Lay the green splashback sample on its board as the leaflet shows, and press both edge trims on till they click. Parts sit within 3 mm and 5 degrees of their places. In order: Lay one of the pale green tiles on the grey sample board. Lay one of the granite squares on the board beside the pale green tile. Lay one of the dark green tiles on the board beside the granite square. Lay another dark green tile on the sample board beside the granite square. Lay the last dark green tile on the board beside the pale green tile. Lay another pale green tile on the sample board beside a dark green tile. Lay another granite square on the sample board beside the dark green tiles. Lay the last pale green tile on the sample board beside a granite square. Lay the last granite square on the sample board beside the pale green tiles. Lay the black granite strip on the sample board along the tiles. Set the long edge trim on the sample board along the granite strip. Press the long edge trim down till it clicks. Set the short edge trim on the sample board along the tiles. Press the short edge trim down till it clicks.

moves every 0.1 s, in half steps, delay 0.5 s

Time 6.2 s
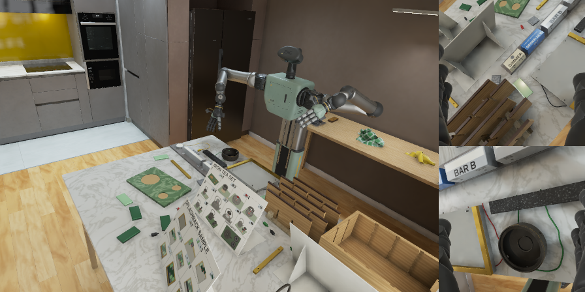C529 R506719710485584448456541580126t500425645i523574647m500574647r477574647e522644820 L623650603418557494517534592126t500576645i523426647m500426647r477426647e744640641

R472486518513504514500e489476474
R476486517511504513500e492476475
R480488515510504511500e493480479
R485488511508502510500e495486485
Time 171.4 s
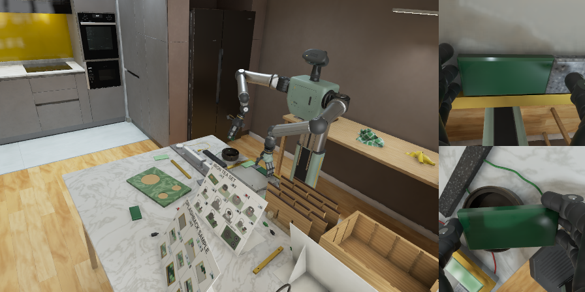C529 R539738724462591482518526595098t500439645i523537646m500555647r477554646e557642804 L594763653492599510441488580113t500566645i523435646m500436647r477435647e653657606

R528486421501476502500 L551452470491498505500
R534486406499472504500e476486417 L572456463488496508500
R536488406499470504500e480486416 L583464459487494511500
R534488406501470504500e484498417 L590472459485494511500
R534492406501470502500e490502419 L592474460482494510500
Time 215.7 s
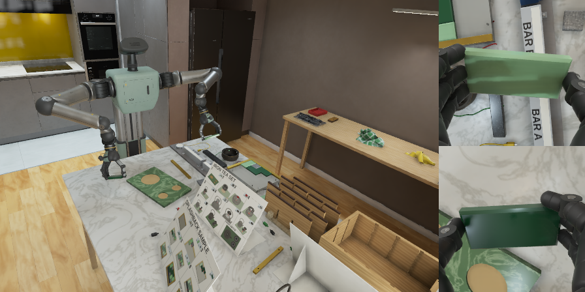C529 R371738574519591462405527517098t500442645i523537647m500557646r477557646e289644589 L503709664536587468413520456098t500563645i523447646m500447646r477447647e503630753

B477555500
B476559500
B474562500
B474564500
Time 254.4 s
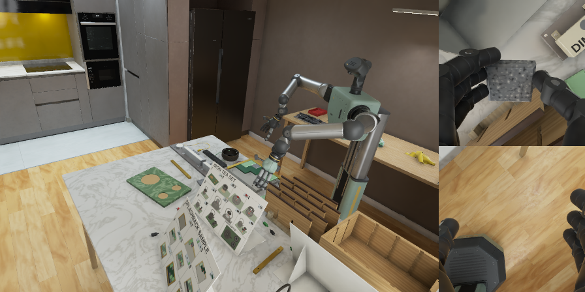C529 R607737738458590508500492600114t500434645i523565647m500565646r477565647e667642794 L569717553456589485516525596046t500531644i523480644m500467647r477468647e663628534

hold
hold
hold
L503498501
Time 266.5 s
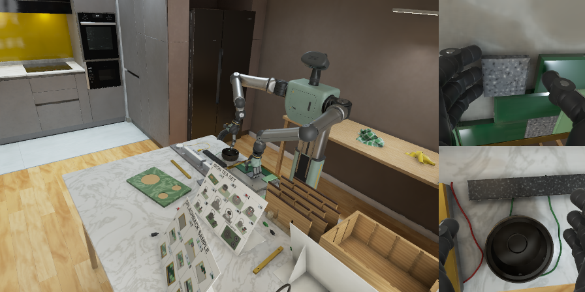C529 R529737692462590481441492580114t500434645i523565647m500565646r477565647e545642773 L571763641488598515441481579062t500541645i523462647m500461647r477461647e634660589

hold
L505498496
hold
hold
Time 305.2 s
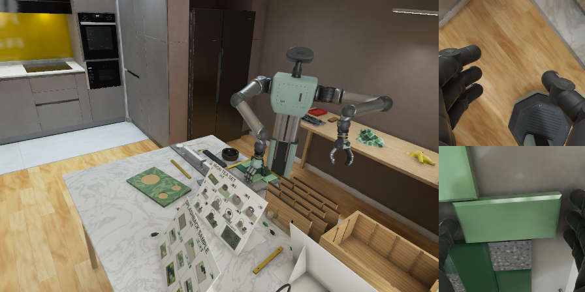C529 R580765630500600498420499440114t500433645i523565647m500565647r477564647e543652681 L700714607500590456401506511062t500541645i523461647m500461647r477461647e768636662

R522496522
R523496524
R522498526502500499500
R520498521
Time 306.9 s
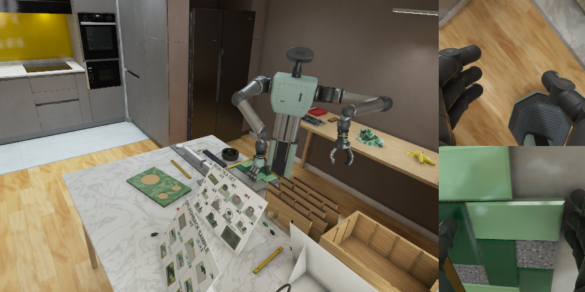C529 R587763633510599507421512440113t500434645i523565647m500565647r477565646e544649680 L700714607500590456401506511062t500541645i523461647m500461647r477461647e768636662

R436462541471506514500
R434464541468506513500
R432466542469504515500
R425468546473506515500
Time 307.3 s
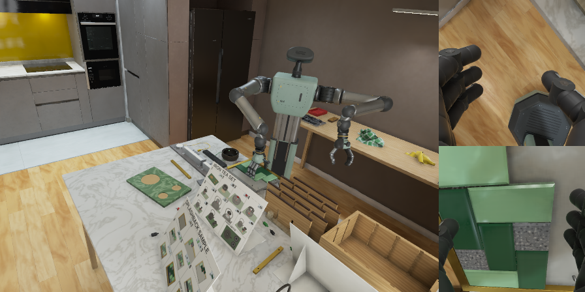C529 R583755635509600502420508441113t500434645i523565647m500565647r477565646e538643684 L700714607500590456401505511062t500541645i523461647m500461647r477461647e768636662

R417470549477506514500
R414476550486506513500
R415480550491506511500
R422484545495506510500
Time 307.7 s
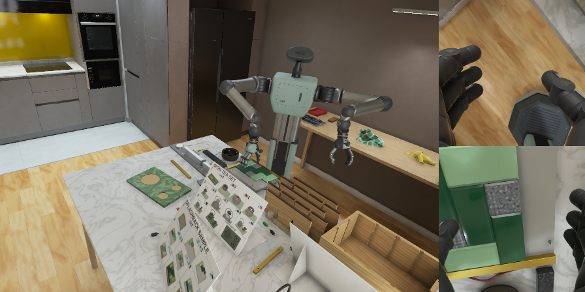C529 R569746643498598480418487444113t500434645i523565647m500565647r477565646e522636698 L700714607500590456401506511062t500541645i523461647m500461647r477461647e768636662

R431488538499506509500
R449490530500504506500
R467492520499504504500e494486527
R482496510e501482504
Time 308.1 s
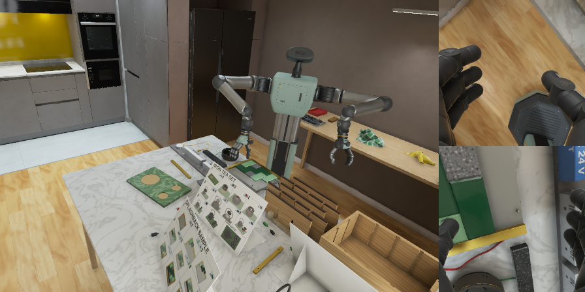C529 R551740653486592464418469451113t500434645i523565647m500565647r477565646e510634717 L700714607500590456401505511062t500541645i523461647m500461647r477461647e768636662

hold
R501500502
hold
hold
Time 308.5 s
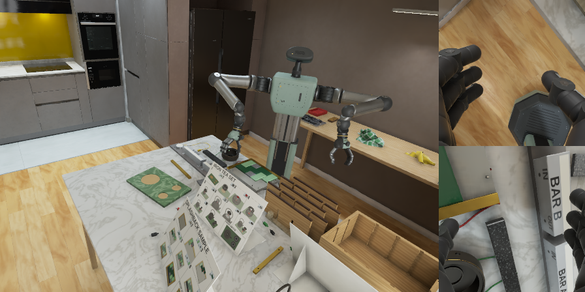C529 R536737661480591463418463455113t500434645i523565647m500565647r477565646e504635734 L700714608500590456401506511062t500541645i523461647m500461647r477461647e768636662

hold
hold
hold
R503500501
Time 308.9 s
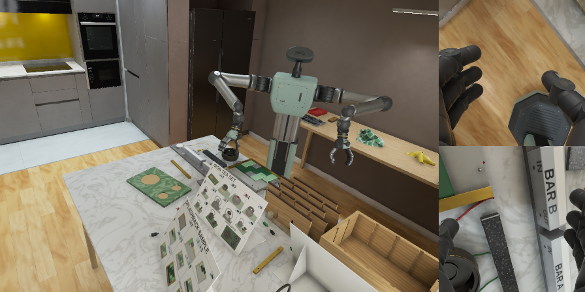C529 R534737662478590463418462456113t500434645i523565647m500565647r477565646e504633735 L700714607500590456401506511062t500541645i523461647m500461647r477461647e768636662

hold
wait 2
B502501497
B509504488
B518507475
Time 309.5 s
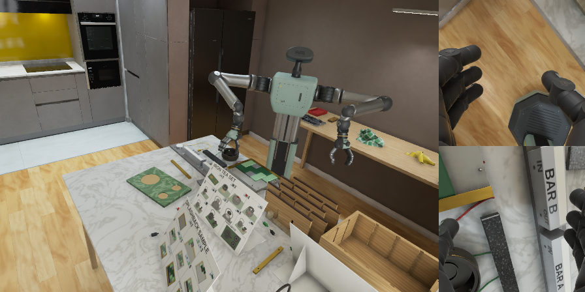C529 R534737662478590463418462456113t500434645i523565647m500565647r477565646e504633734 L700714607500590456401506511062t500541645i523461647m500461647r477461647e768636662

B528511462
R498502494 B537514451
B544516442
B549518435
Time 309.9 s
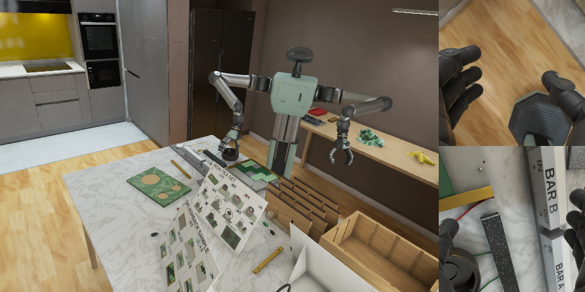C529 R533737663478590463418462457113t500434645i523565647m500565647r477565646e504633734 L699714607500590456401506512062t500541645i523461647m500461647r477461647e767636661

B552519431
B555519426
B554518426
B552518430
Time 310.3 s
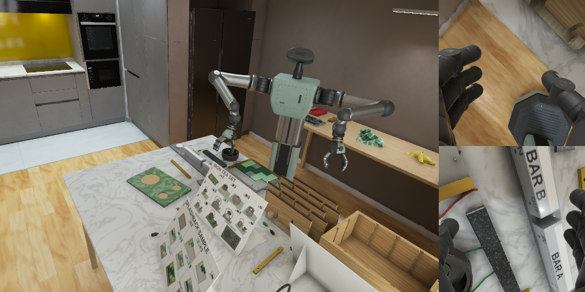C529 R523737664473590466413462468113t500434645i523565647m500565647r477565646e504633738 L681714587494590456403505525062t500541645i523461647m500461647r477461647e757635637

B548517436
B543516442
B535513452
B526510463
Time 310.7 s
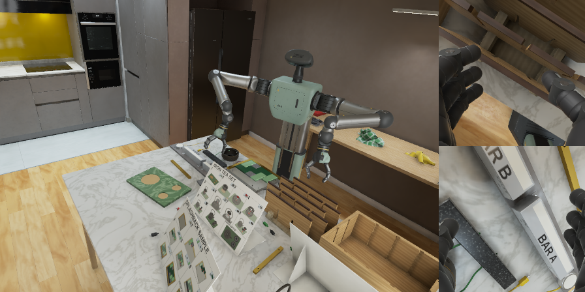C529 R507737668467590473408462487113t500434645i523565647m500565647r477565646e503633745 L644714559485590459411505545062t500541645i523461647m500461647r477461647e730635593

B517507476
B508504489
hold
hold
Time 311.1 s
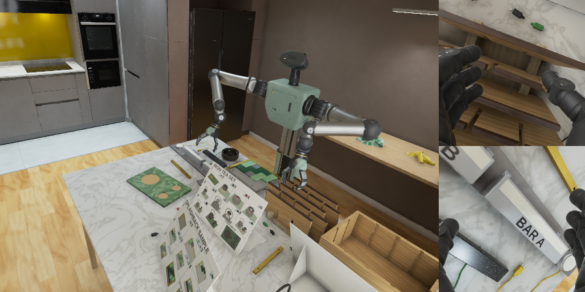C529 R492737675462590480407462505113t500434645i523565647m500565647r477565646e504633752 L606715542478590463421506561062t500541645i523461647m500461647r477461647e696635558

hold
hold
hold
R499502484495508497500t500503500i500498500m500497500r500497500e494512487
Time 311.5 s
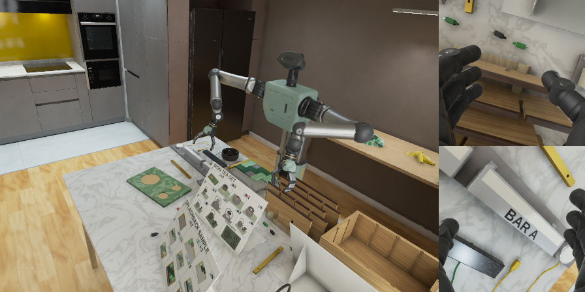C529 R488737678461590482408462510113t500434645i523565647m500565647r477565646e505633755 L594714539475590464425506566062t500541645i523461647m500461647r477461647e681636546

R501502466490516495500t500506500i500494500m500494500r500493500e490516478
R502502451485522492500t500509500i500491500r500494500e484514459
R503502440482526491500t500508500i500496500m500495500r500494500
R501504434482530491500t500501500i500496500m500495500r500494500
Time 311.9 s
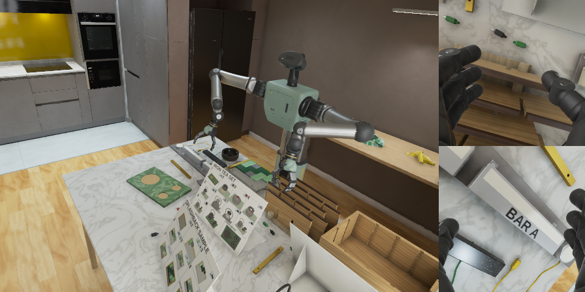C529 R489737678461590482408462510113t500434645i523565647m500565647r477565646e505633754 L595714539475590464425506565062t500541645i523461647m500461647r477461647e681636546

R499506435480530492500t500499500i500497500m500495500
R499508435480530490500t500501500i500497500
R501510434480530490500t500503500
R501512434482528489500t500502500m500498500r500498500
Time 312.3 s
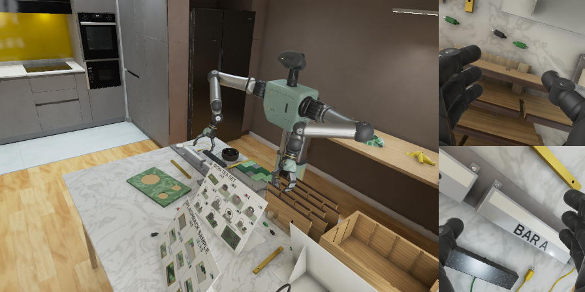C529 R488737669462590479409468525102t500440645i523558647m500559646r477559646e503635750 L595714539475590464425506565062t500541645i523461647m500461647r477461647e681635546

R502516436482528489500t500508501i500495501m500495501r500495501
R499520435481530487500t500502500i500499500m500500501r500500501
R499522435481530487500m500501500r500502500
R499524435481528487500
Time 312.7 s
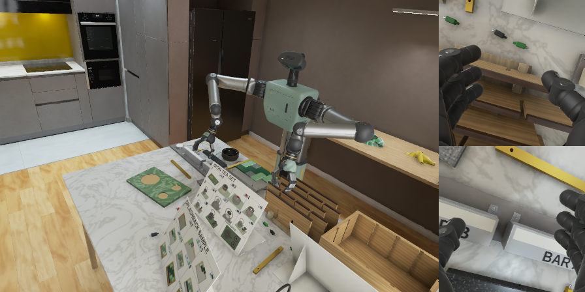C529 R488739654464590475415480550095t500441645i523555647m500554646r477554646e500637738 L595714539475590464425506565062t500541645i523461647m500461647r477461647e681635546

R500524437483528487500e502526449
R501522441484526489500
R502520449486522490500
R502516463489518493500
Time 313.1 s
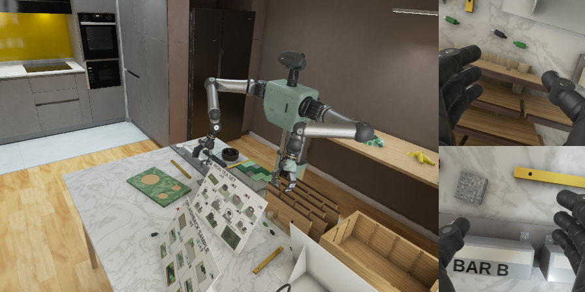C529 R488744639466589470428496569089t500446645i523553647m500552647r477552647e499642727 L595714539475590464425506565062t500541645i523461647m500461647r477461647e681635546

R501510477492512494500
R501504489495506497500
hold
hold
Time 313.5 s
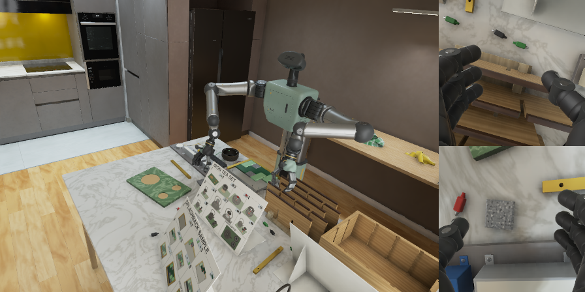C529 R487749625468588466444511582091t500445645i523553647m500553647r477554647e499648716 L595714539475590464425506565062t500541645i523461647m500461647r477461647e681635546

hold
hold
hold
R499496504
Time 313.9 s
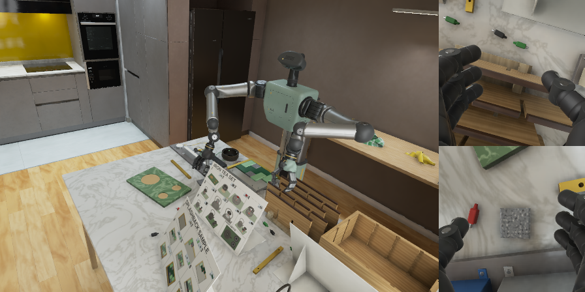C529 R488751620468588464451517586091t500445645i523553647m500554647r477554647e500652712 L595714539475590464425506565062t500541645i523461647m500461647r477461647e681635546

R497496505
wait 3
R502506499506500494500t500504500i500497500m500497500r500496500
R501514497513500489500t500507500i500494500m500493500r500493500
R501520496516500486500t500510500i500491500m500490500r500490500
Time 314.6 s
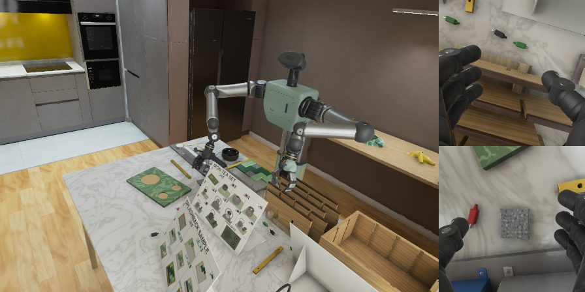C529 R487751620468588464451517585091t500445645i523553647m500554647r477554647e500652712 L595714539475590464425506565062t500541645i523461647m500461647r477461647e681635546

R503522495518502485500t500508500i500495500m500495500r500495500
R503522495520502485500i500495500m500495500r500495500
R501522496521500482500t500499500
R501522496521500482500t500499500
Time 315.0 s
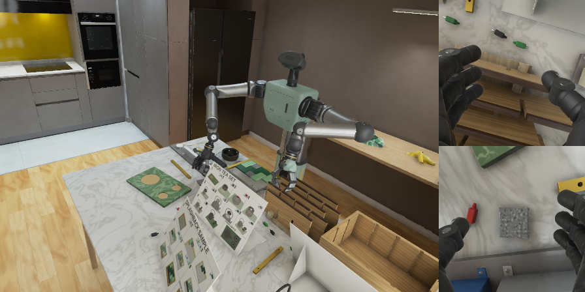C529 R487752620471590467451516586088t500446645i523552647m500552647r477552647e500652711 L595714539475590464425506565062t500541645i523461647m500461647r477461647e681635546

R501522497520502483500t500502500m500499500
R501524497520502485500t500502500i500498500m500498500r500498500
R501524496518502485500t500508500i500495500m500495500r500495500
R503528495513500489500t500501500i500499500m500501500r500499500
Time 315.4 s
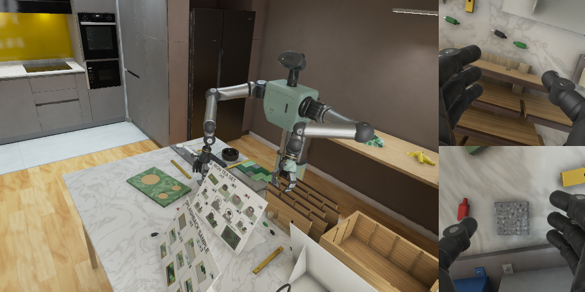C529 R488757619482596480453509588073t500454645i523545647m500544647r477545647e502653700 L595714539475590464425506565062t500541645i523461647m500461647r477461647e681635546

R503532501508500493500i500501500m500502500r500501500
R501530504m500502500
R501524504
R501514504
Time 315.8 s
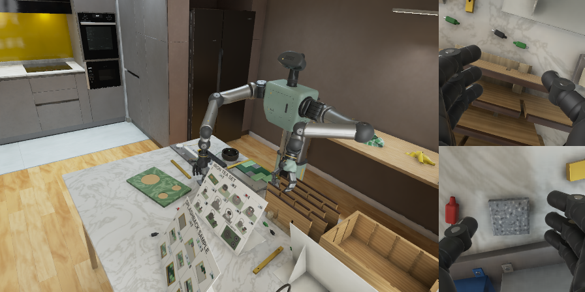C529 R488763618495600496455501589070t500455645i523543647m500542647r477543647e508656687 L595714539475590464425506565062t500541645i523461647m500461647r477461647e681635546

R501504504
hold
hold
Rt500503500i500497500m500497500r500496500
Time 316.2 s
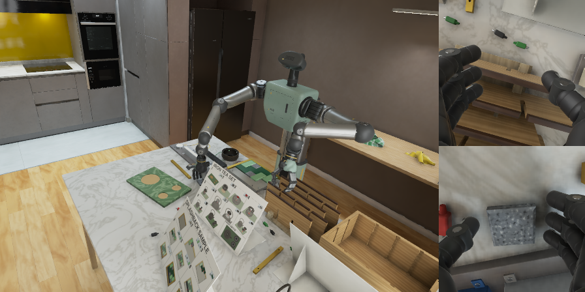C529 R488770617500600501455499589069t500456645i523542647m500542647r477542647e514662677 L595714539475590464425506565062t500541645i523461647m500461647r477461647e681635546

Rt500507500i500493500m500493500r500493500
Rt500510500i500490500m500490500r500490500
Rt500512500i500488500m500488500r500489500
Rt500512500i500488500m500488500r500488500
Rt500512500i500488500m500488500r500501500
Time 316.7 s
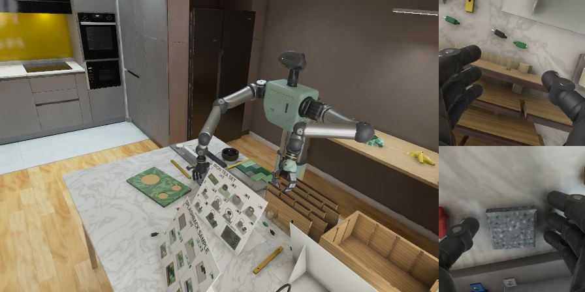C529 R488771617500600500455500589069t500456645i523543647m500542647r477542647e515663677 L595714539475590464425506565062t500541645i523461647m500461647r477461647e681635546

Rt500503500i500499500m500499500r500500499
Rt500508498i500500499m500497499r500496499
Rt500515496i500497498m500493498r500491498
Rt500521494i500493497m500489497r500490498
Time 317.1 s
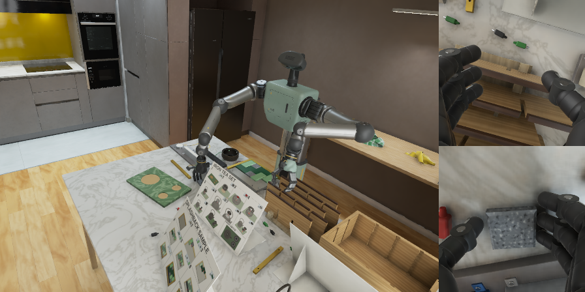C529 R488770616500600500455500589052t500462645i523532647m500532647r477531647e515663676 L595714539475590464425505565062t500541645i523461647m500461647r477461647e681635546

Ri500494498
Rt500520495i500495499m500487497r500488498
hold
hold
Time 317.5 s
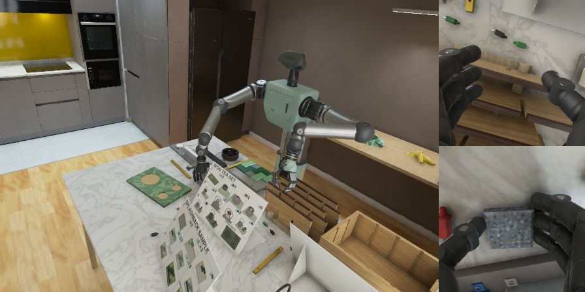C529 R488770616500600500455500589048t500464645i523527646m500530647r477529646e515663676 L595714539475590464425506565062t500541645i523461647m500461647r477461647e681635546

hold
hold
hold
hold
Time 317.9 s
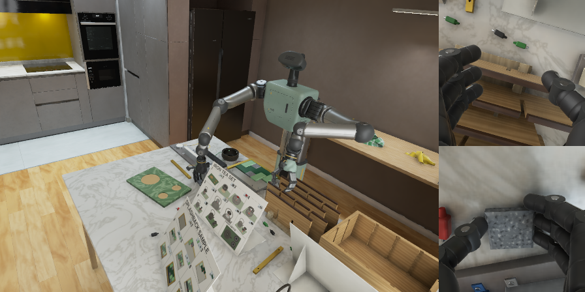C529 R488771617499600500455499589046t500466644i523519644m500530647r477529646e515663676 L595714539475590464425506565062t500541645i523461647m500461647r477461647e681635546

R499478511
R499452515
R498430518499500503500
R496424527496500506500
R487428542490500514500
R479438556484500520500
R474448566479500526500
R475456570477500527500
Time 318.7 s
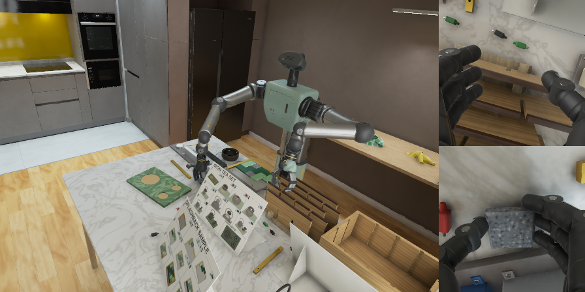C529 R488766618499600501455499589046t500467644i523518644m500530647r477529647e512659679 L595714539475590464425506566062t500541645i523461647m500461647r477461647e681635546

R483462580481500525500
R493464593486500522500
R507470601491500518500
R517478602496500512500
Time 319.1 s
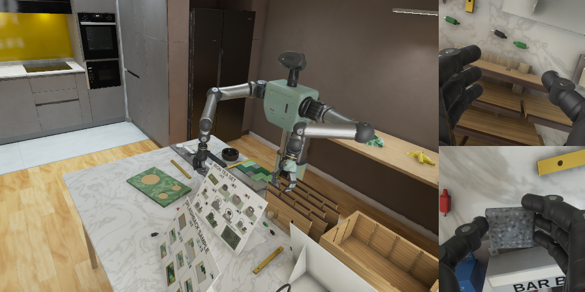C529 R485751626489599494455501589046t500467644i523518644m500530647r477530647e503649697 L595714539475590464425505566062t500541645i523461647m500461647r477461647e681635546

R526482601501502508500e510488587
R531486597504502505500
R530490589505500503500
R527492580504500501500
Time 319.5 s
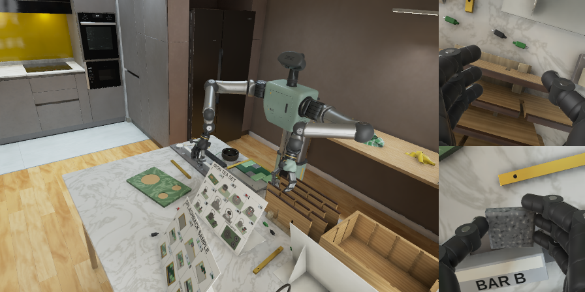C529 R480742643470593480455504589046t500467644i523518644m500530647r477530647e499644724 L595714539475590464425506565062t500541645i523461647m500461647r477461647e682636546

R520492559504502501500
R514494542
R507496521
hold
